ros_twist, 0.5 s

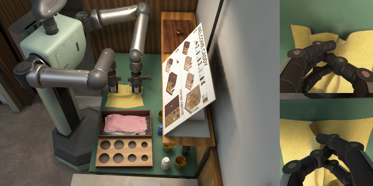R 308 107 850, -1 1 -100, -46 89 1, 0, tips 0 1 140, 23 -7 143, 0 10 149, -23 -8 142. L 442 176 845, -2 3 -100, 46 -89 -4, 0, tips 0 8 141, 23 5 143, 0 -7 148, -23 6 143. Base. Camera 908 -696 2065, -28 55 -78, 89 45 0

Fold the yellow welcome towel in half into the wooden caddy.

right_twist: {linear: {x: 0.000, y: -0.001, z: 0.017}, angular: {x: 0.00, y: 0.00, z: 0.00}}
right_gripper: {position: 0.000}
right_thumb: {thumb_x: 0.000, thumb_y: -0.029, thumb_z: 0.012}
right_index: {index_x: 0.000, index_y: 0.019, index_z: 0.006}
right_middle: {middle_x: 0.000, middle_y: 0.019, middle_z: 0.008}
right_ring: {ring_x: 0.000, ring_y: 0.021, ring_z: 0.006}
left_twist: {linear: {x: 0.000, y: 0.001, z: 0.020}, angular: {x: -0.02, y: 0.00, z: 0.00}}
left_gripper: {position: 0.000}
left_thumb: {thumb_x: 0.000, thumb_y: -0.002, thumb_z: -0.001}
left_index: {index_x: 0.000, index_y: 0.003, index_z: -0.002}
left_middle: {middle_x: 0.000, middle_y: 0.002, middle_z: 0.000}
left_ring: {ring_x: 0.000, ring_y: 0.002, ring_z: -0.001}
cmd_vel: {linear: {x: 0.000, y: 0.000}, angular: {z: 0.000}}
